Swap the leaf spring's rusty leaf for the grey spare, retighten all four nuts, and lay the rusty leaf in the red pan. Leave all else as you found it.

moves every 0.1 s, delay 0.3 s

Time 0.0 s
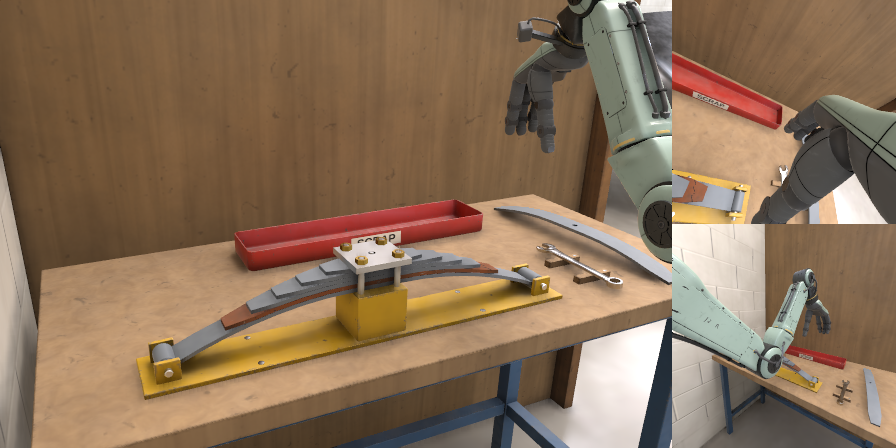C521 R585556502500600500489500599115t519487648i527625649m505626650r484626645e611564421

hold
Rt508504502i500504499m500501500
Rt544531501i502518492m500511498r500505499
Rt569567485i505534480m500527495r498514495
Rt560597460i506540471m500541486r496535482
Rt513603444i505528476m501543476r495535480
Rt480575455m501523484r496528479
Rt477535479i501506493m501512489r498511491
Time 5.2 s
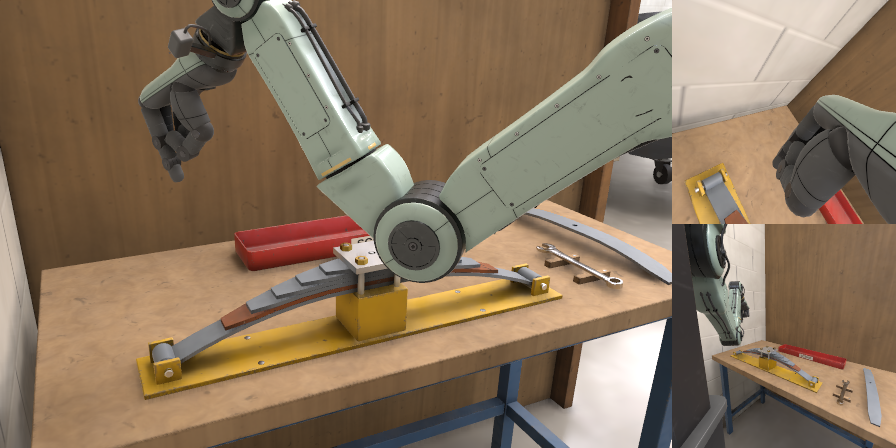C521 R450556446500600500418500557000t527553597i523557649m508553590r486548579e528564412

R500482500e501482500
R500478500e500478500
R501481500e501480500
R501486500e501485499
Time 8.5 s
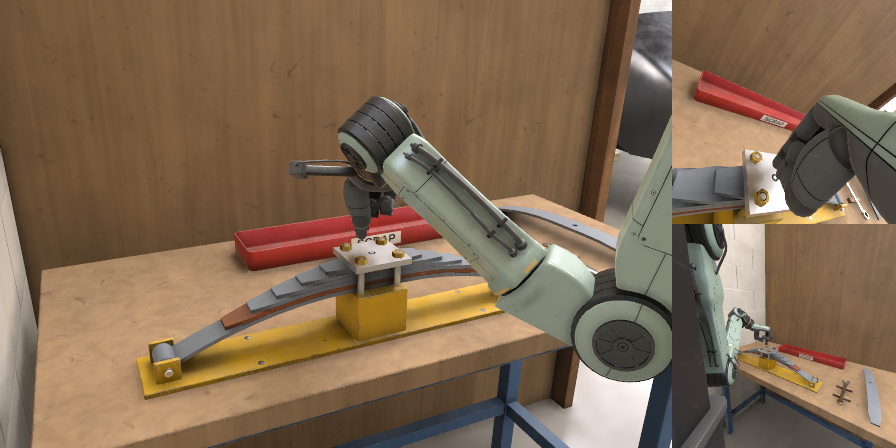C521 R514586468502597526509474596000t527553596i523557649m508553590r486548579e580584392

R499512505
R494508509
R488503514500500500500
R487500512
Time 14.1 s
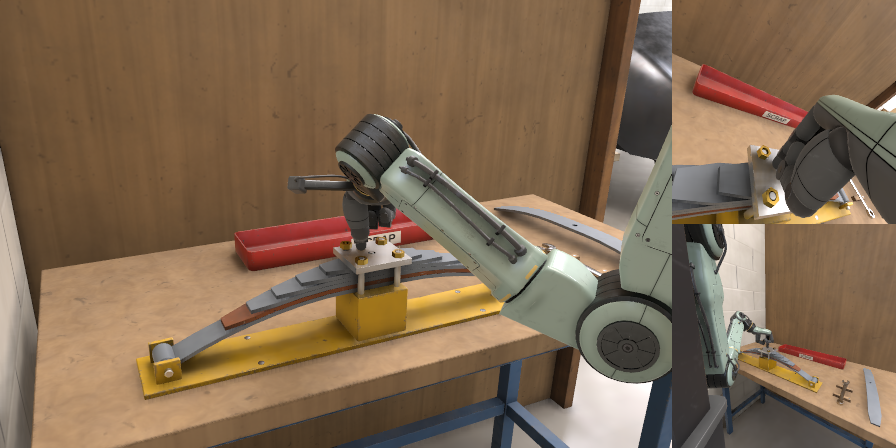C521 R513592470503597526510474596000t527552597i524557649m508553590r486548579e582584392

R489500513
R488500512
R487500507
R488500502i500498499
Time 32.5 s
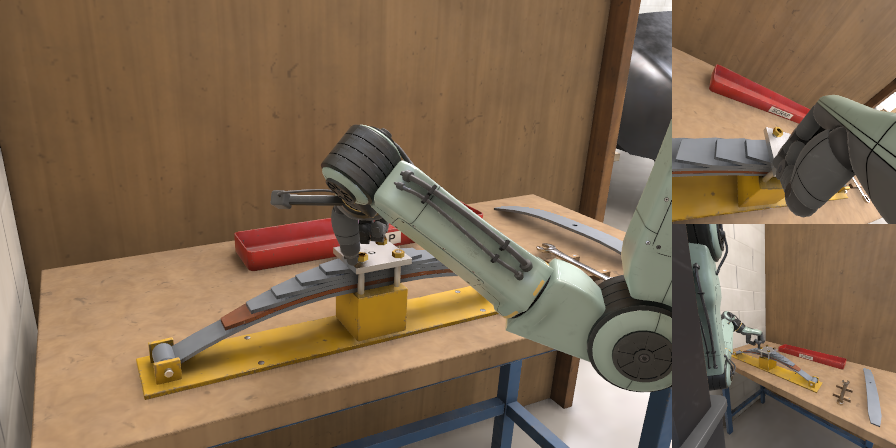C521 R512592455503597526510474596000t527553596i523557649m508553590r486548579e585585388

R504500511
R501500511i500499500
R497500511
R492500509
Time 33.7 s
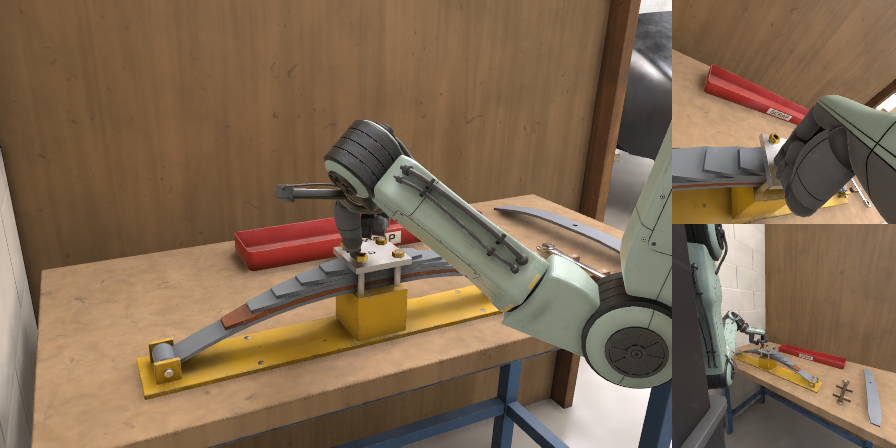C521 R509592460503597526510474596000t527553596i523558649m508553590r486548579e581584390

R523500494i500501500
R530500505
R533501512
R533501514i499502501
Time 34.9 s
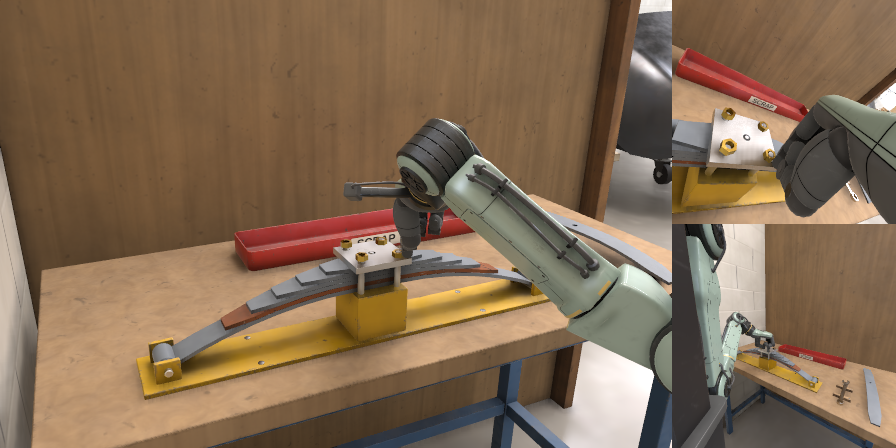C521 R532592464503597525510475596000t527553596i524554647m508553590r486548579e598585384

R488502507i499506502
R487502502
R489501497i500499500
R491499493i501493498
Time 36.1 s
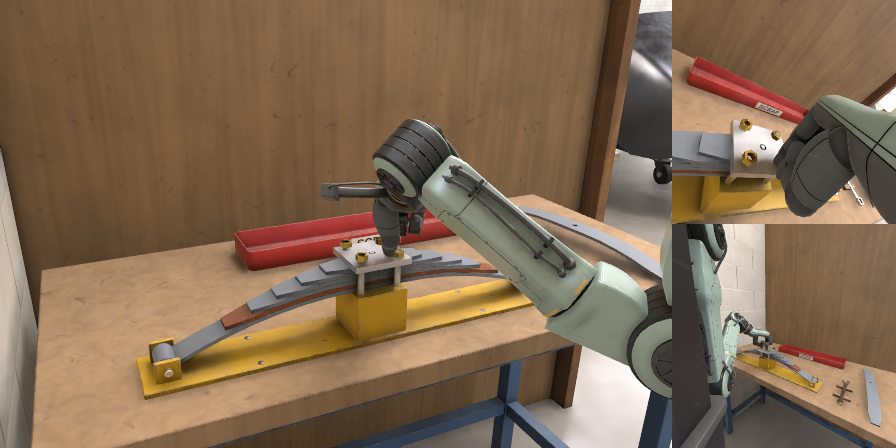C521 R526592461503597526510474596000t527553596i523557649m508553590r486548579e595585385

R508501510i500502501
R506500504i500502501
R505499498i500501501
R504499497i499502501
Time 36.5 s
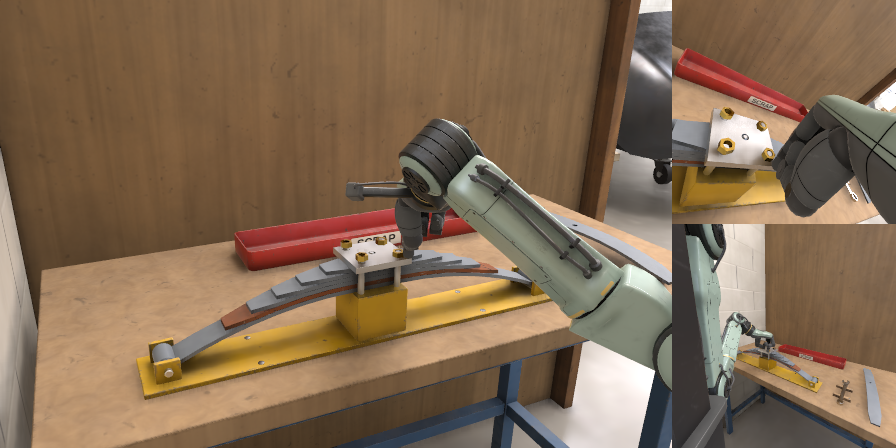C521 R532592464503597525510474596000t527553596i524555648m508553590r486548579e599585384

hold
hold
R499501500
R499500501
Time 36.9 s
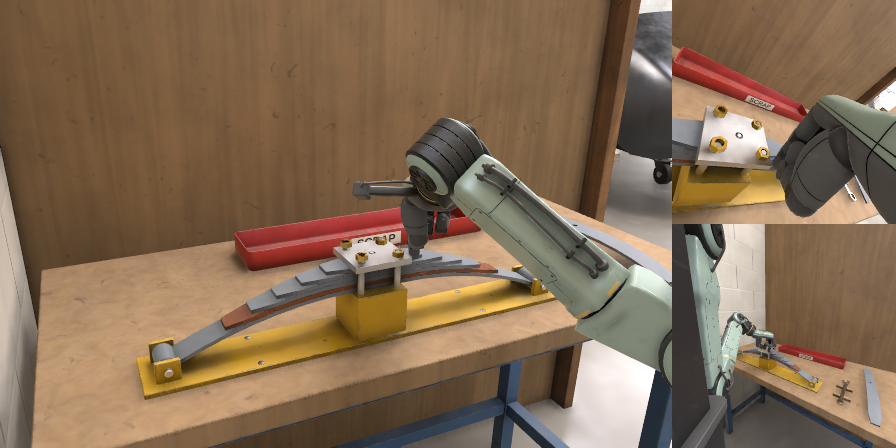C521 R534592463503597526510474596000t527553597i523558649m508553590r486548579e600585383

R494500507
R489500512
R488500512
R488500507i500498499
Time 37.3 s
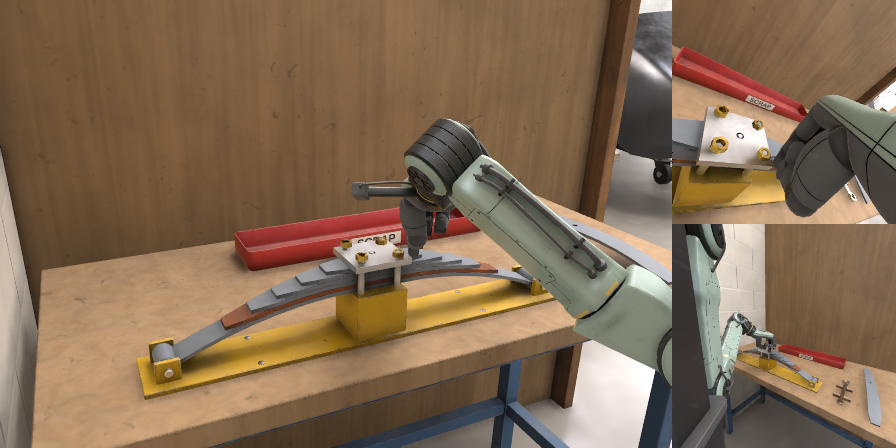C521 R533592465503597526510474596000t527553596i523558649m508553590r486548579e598585384

R488500501i500498499
R489500497i500499500
R490500493i501495499
R492500490i501493498
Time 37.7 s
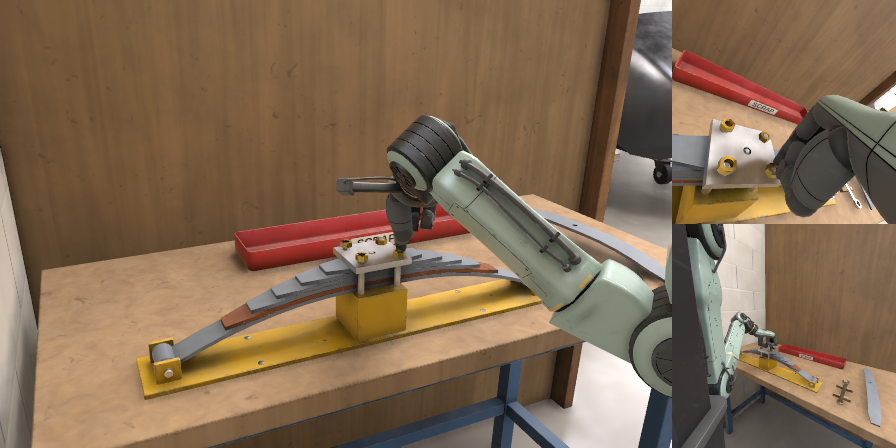C521 R528592468503597526511474596000t527553596i523561650m508553590r486548579e593585387

R495500487
R500501484
R508501486i501493498
R514500491i501496499
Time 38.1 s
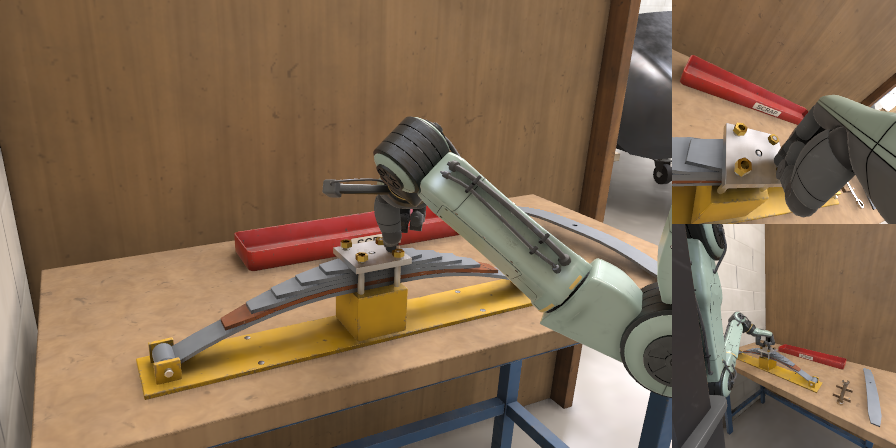C521 R524592465503597526510474596000t527553596i523561650m508553590r486548579e592585387

R515500499i500501500
R513500505
R510500509
R506501511
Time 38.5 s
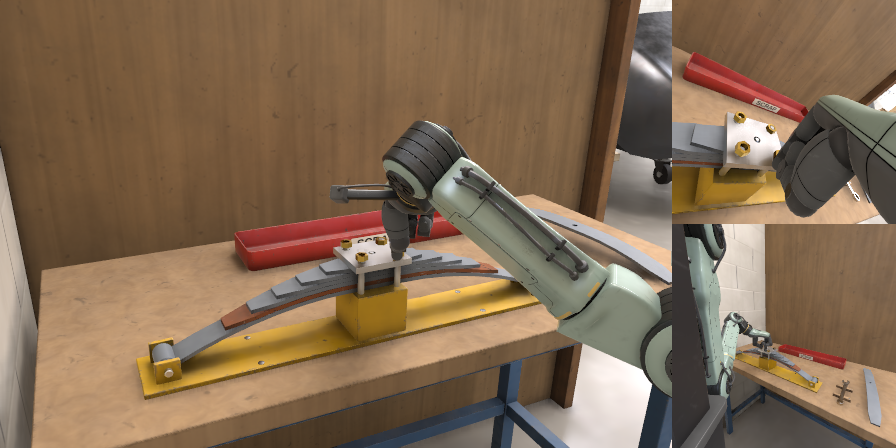C521 R529592461503597526510474596000t527552597i524555648m508553590r486548579e597585385

R501500512
R496500512
R492500510i499503501
R488500507i499504501
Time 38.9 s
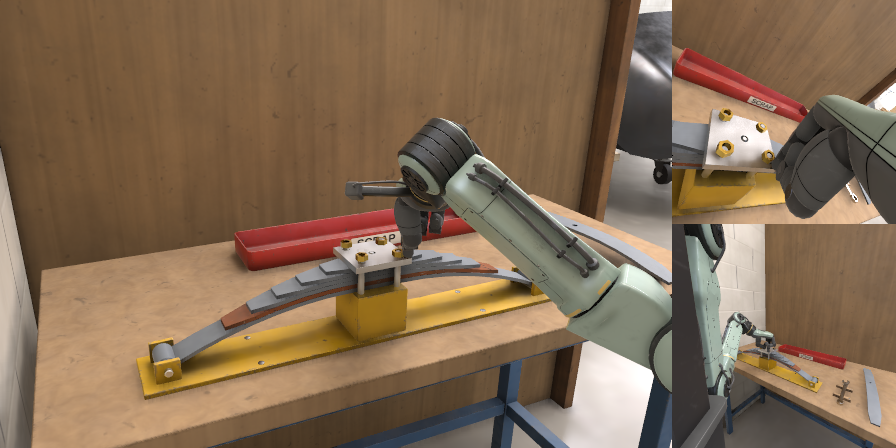C521 R532592465503597525510474596000t527551597i524554648m508553590r486548579e597585384

R486500502i499504501
R486501497
R488501492i500502501
R491500489
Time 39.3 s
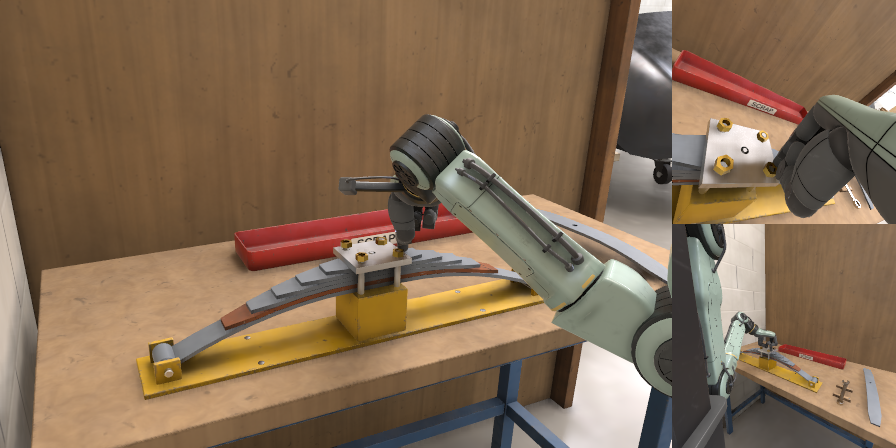C521 R529592468503597526511474596000t527552597i523559649m508553590r486548579e593585387

R495500486i500497499
R499500484
R507500485
R515500490i500493498
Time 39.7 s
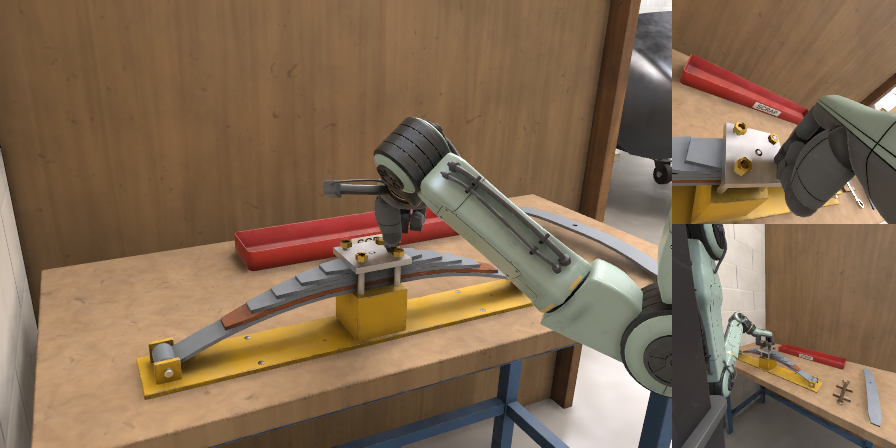C521 R524592465503597526510474596000t527553596i522566651m508553590r486548579e592585387

R520501496i500497499
R516500504
R509500510
R504501512i500501500
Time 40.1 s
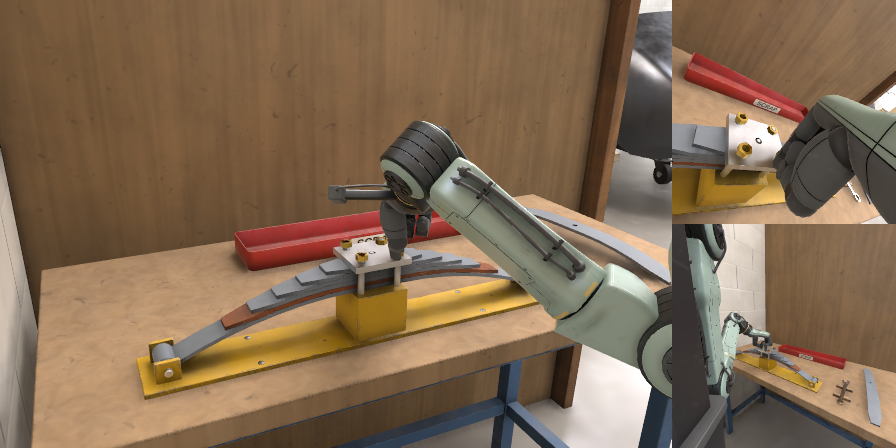C521 R529592461503597526510474596000t527553597i523556648m508553590r486548579e597585385

R500500511
R496500511i499504502
R491500510
R487500508i499503501
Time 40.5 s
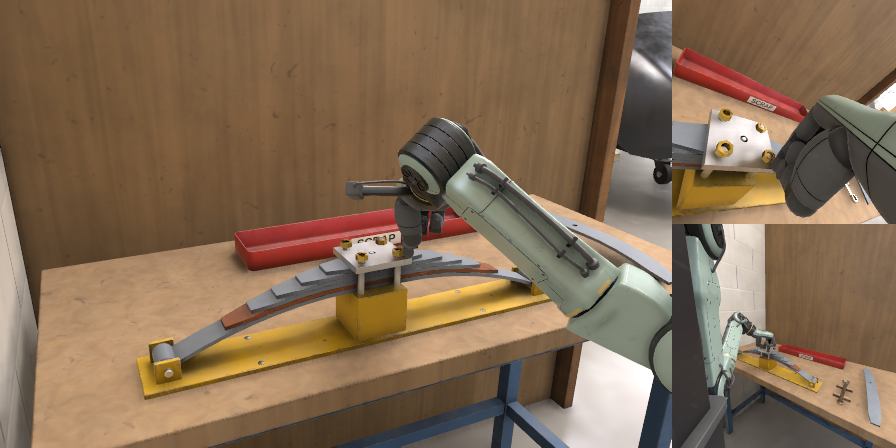C521 R532592465503597525510474596000t527553597i524552647m508553590r486548579e597585384

R486500503i500501500
R487500497
R489500492i500499500
R491500490i501496499
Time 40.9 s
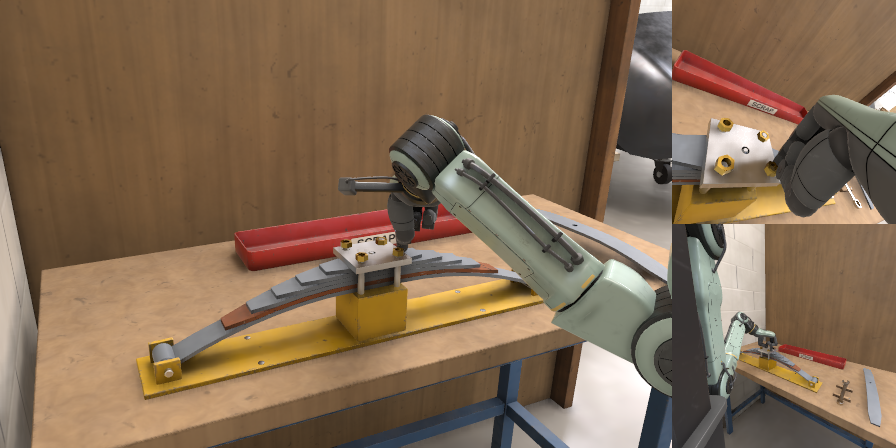C521 R528592468503597525511474596000t527553596i523560650m508553590r486548579e593585387

R494500487
R498500484i501491497
R506500485i501489497
R515500490i501489497
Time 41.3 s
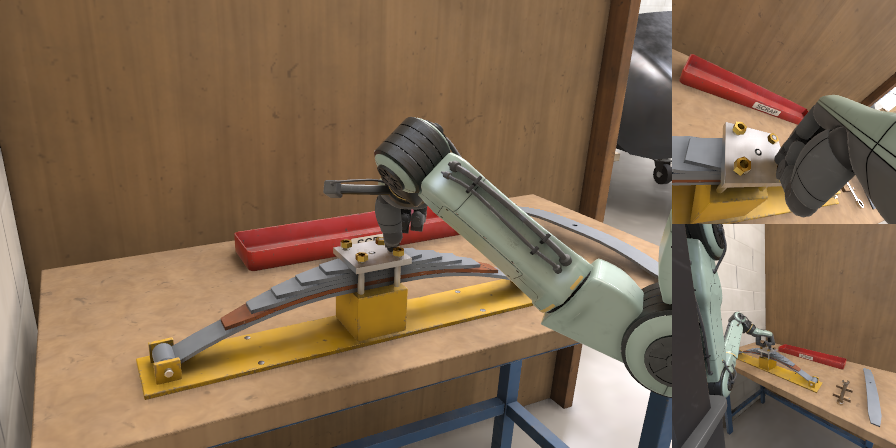C521 R524592465503597526511474596000t527553596i522566651m508553590r486548579e592585387

R518500497i500499499
R515500504
R511500509i500502501
R508501510
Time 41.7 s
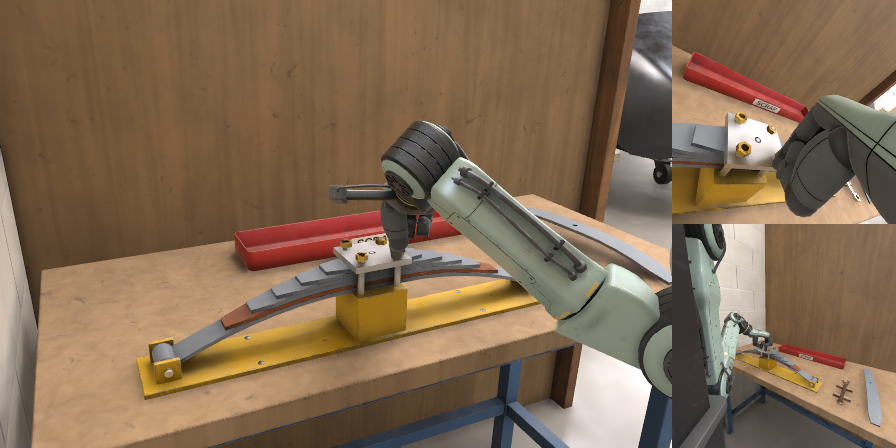C521 R529592461503597526510474596000t527552597i524555648m508553590r486548579e597585385

R507500504
R505499498
R503499497
hold
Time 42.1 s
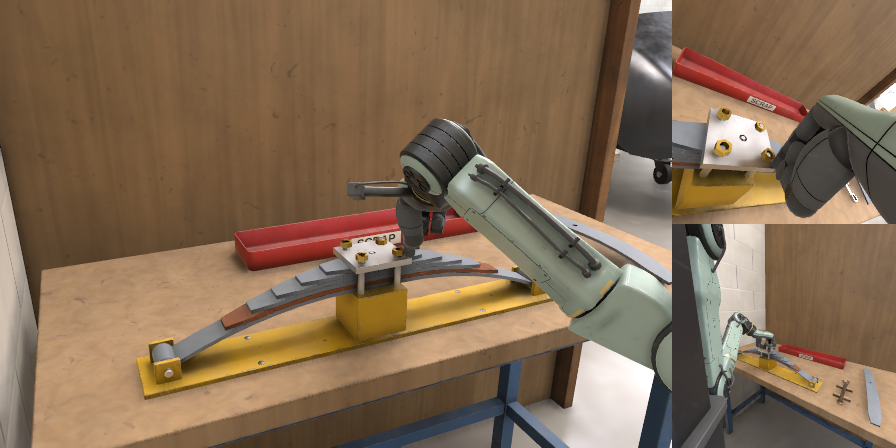C521 R533592464503597525510474596000t527552597i524557649m508553590r486548579e599585383

hold
hold
R494500507
R489500513
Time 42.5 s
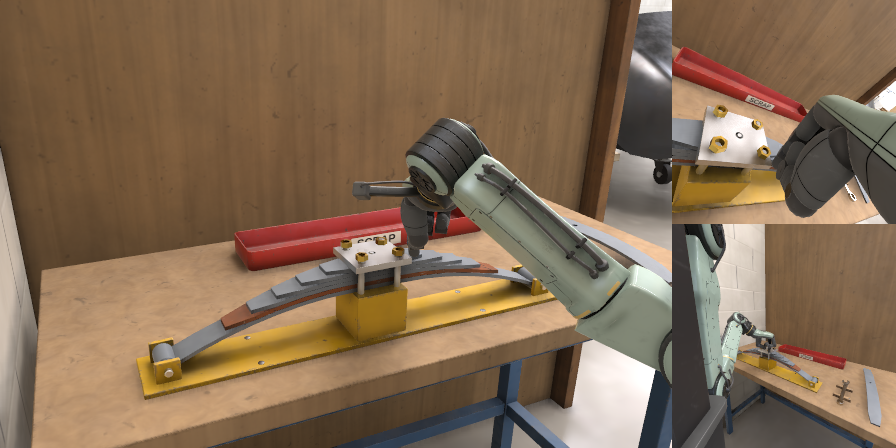C521 R534592463503597526510474596000t527552597i524557649m508553590r486548579e600585383

R488500512
R487500507
R487500502i500499500
R488500497
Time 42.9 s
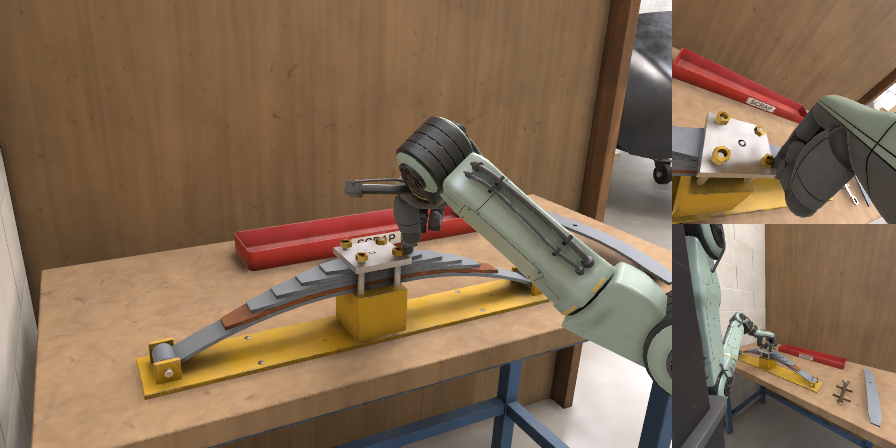C521 R531592467504597525511474596000t527552597i523558649m508553590r486548579e595585386

R489500493i500497499
R491499490
R495500486
R500500484
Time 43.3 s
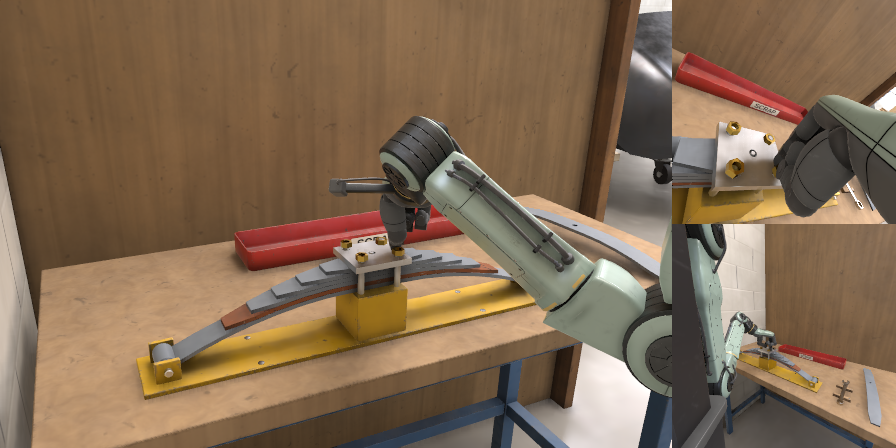C521 R526592467503597526511474596000t527553596i523563651m508553590r486548579e592585387

R508500485i501493498
R516500490i501492497
R520500497i500494498
R516499504i500499500
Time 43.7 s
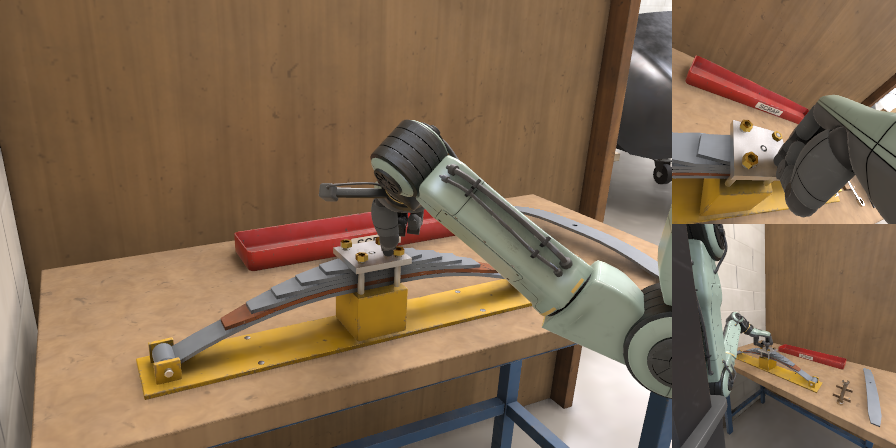C521 R524592462503597526510474596000t527553596i523559650m508553590r486548579e593585386

R509500509i500502501
R504501511i500502501
R500500512
R495500512i499505502
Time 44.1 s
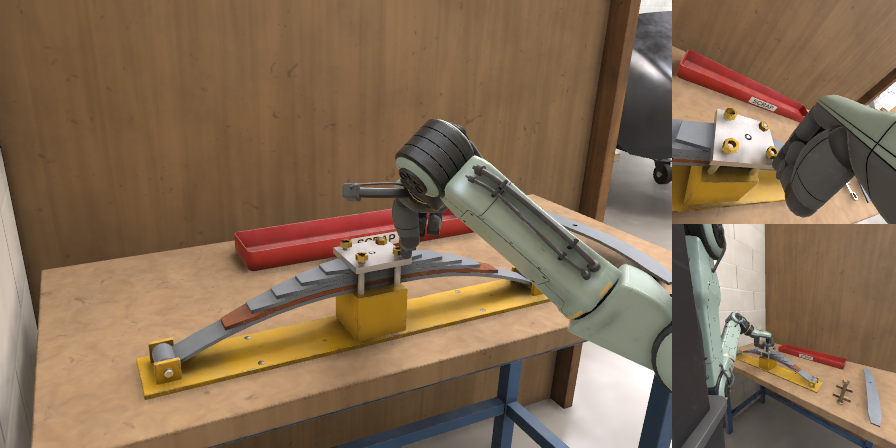C521 R531592463503597525510474596000t527552597i524554648m508553590r486548579e598585384

R492500510i499504501
R488500507
R487499502
R487499497
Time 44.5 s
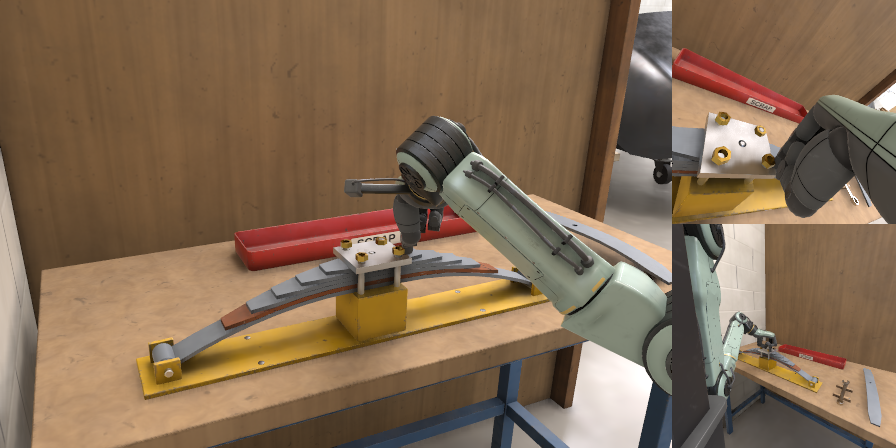C521 R531592467503597525511474596000t527553597i523559649m508553590r486548579e595585385

R490500493i500497499
R493500491i501495499
R495500487i501493498
R499500484i502489497
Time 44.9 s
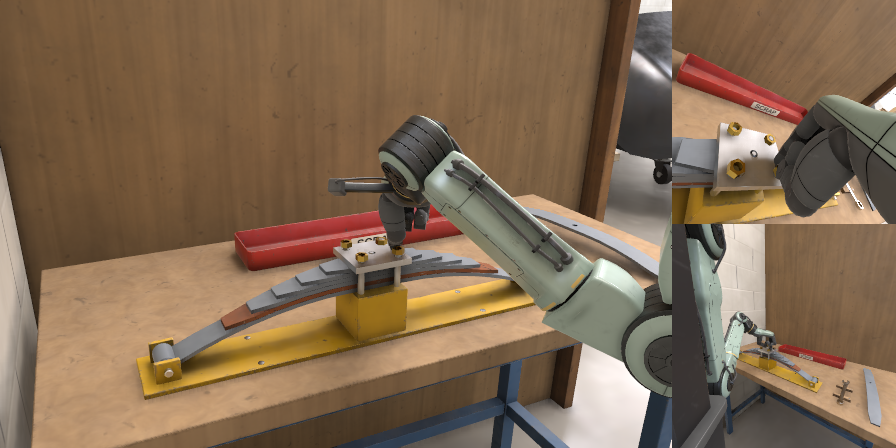C521 R526592467503597526510474596000t527553596i522564651m508553590r486548579e592585387

R507500486i501489497
R515500491i500495498
R517500498i500499500
R514500505i500501500
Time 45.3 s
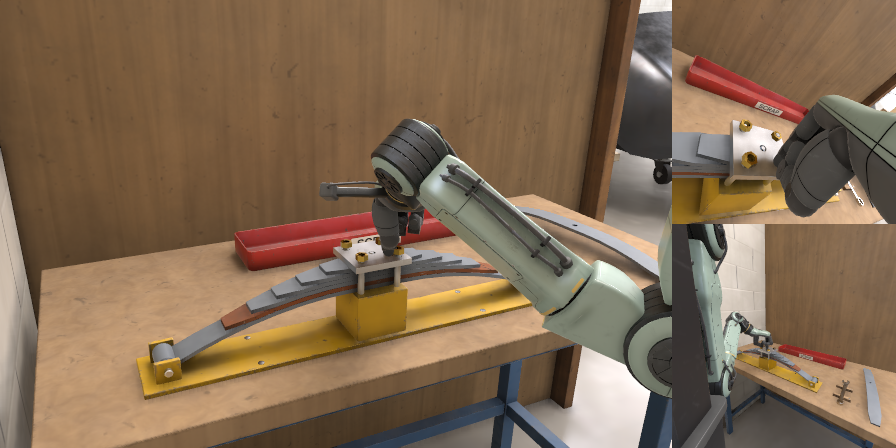C521 R525592462503597526510474596000t527553596i523556649m508553590r486548579e594585386

R511500509
R510500509
R508499504i499503501
R505500499i500502501
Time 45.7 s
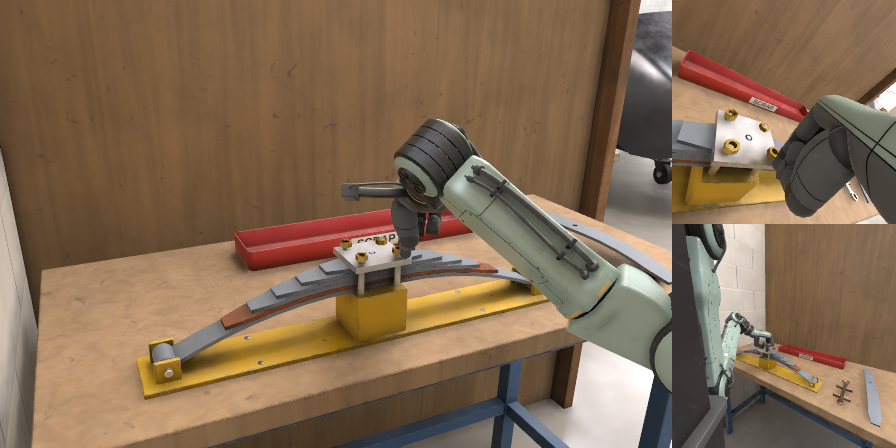C521 R531592463503597525510474596000t527553597i524555648m508553590r486548579e598585384

R502500498
Ri500499500
Ri500499500
hold
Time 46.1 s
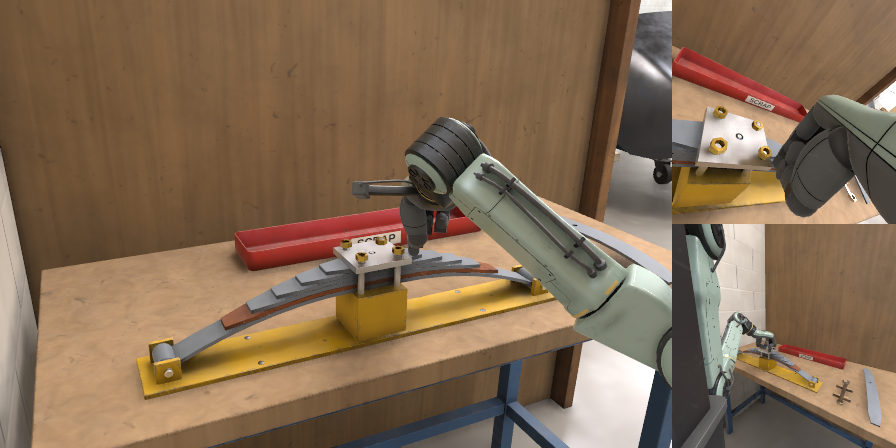C521 R534592464503597526510474596000t527553596i523558649m508553590r486548579e600585383

R500500501
R495500507
R489500512
R488500511
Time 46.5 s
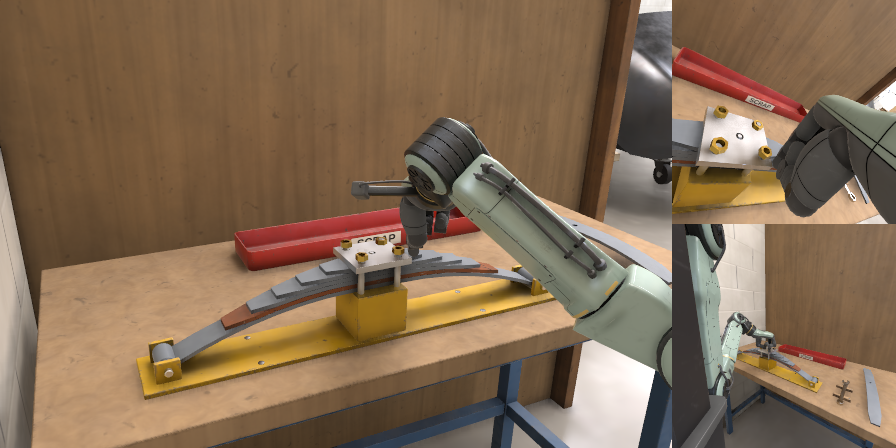C521 R534592464503597526510474596000t527553596i523557649m508553590r486548579e599585383

R488500507
R487500502
R488500497
R489499493i500497499
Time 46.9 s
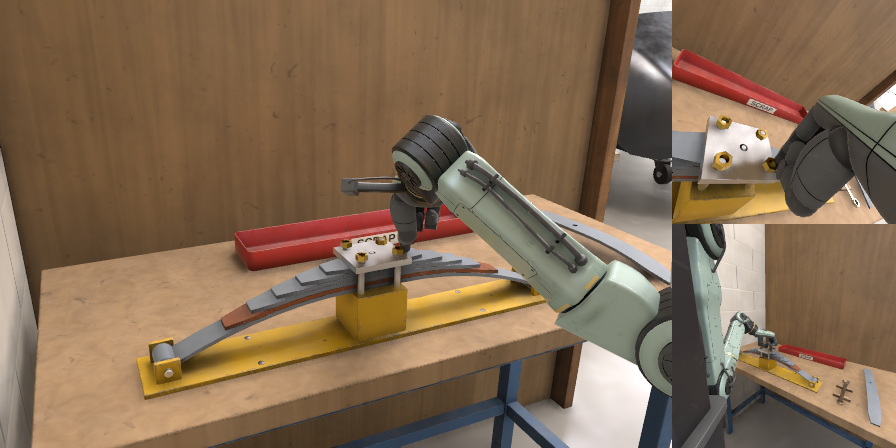C521 R529592468503597525511474596000t527553596i523559650m508553590r486548579e594585386

R490500489
R495500484i500496499
R502500480i500497499
R511500484
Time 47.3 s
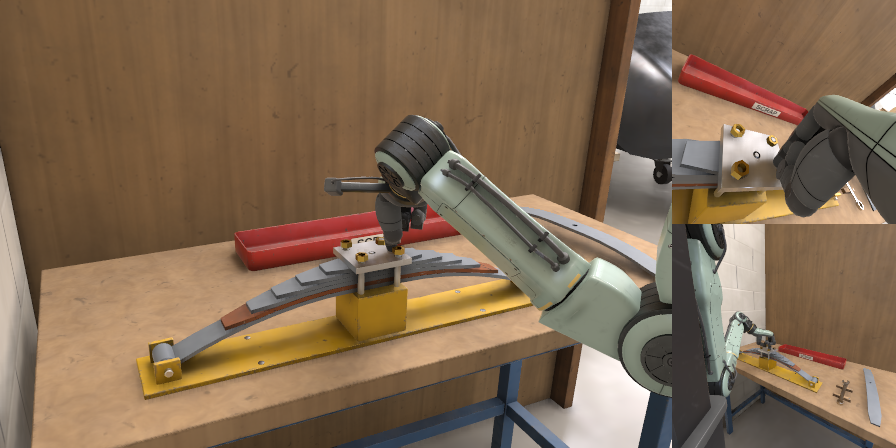C521 R524592466503597526510474596000t527553596i523559649m508553590r486548579e591585388

R518499492i500501500
R521500502
R519500510
R511500517i500502501
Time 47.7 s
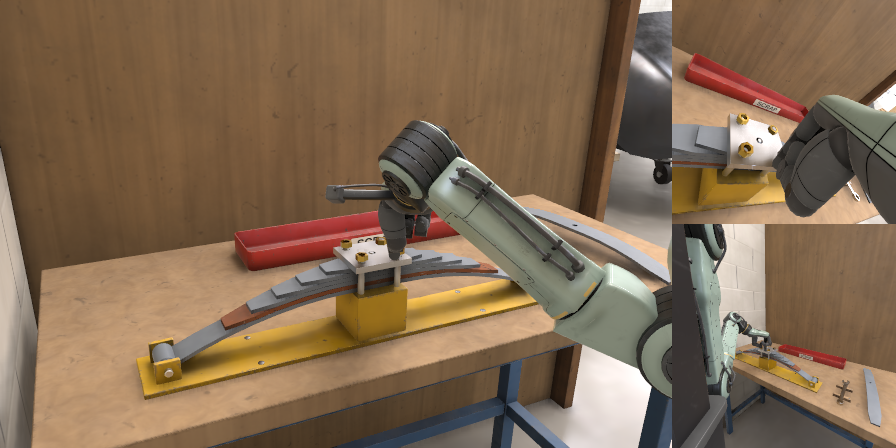C521 R528592460503597526510474596000t527553597i523557649m508553590r486548579e597585385

R503500522
R496501526
R490501529i500501500
R487501529
